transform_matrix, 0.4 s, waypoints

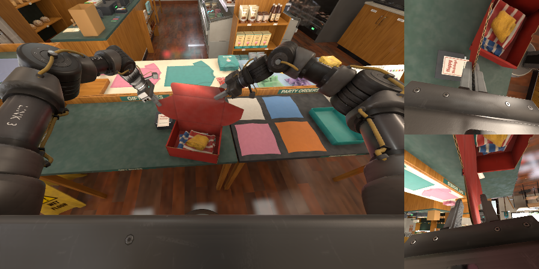R 655 -75 1154, 23 68 -70, -97 18 -15, 36. L 698 238 1055, 2 -42 -91, -100 -6 0, 2. Base. Head 0 54. Camera 123 0 1563, 58 0 -81, 0 -100 0
right matrix: -0.025 -0.973 0.231 0.655 -0.715 0.179 0.676 -0.075 -0.699 -0.148 -0.700 1.154; gripper: 0.036
left matrix: 0.059 -0.998 0.022 0.698 -0.905 -0.062 -0.421 0.238 0.421 0.005 -0.907 1.055; gripper: 0.002
base: 0.000 0.000 0.000
head: -0.001 0.950

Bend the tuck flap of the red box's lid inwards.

right matrix: -0.025 -0.972 0.232 0.655 -0.714 0.180 0.676 -0.075 -0.699 -0.148 -0.699 1.154; gripper: 0.000
left matrix: 0.064 -0.998 0.024 0.699 -0.905 -0.068 -0.421 0.238 0.421 0.005 -0.907 1.054; gripper: 0.000
head: -0.002 0.949
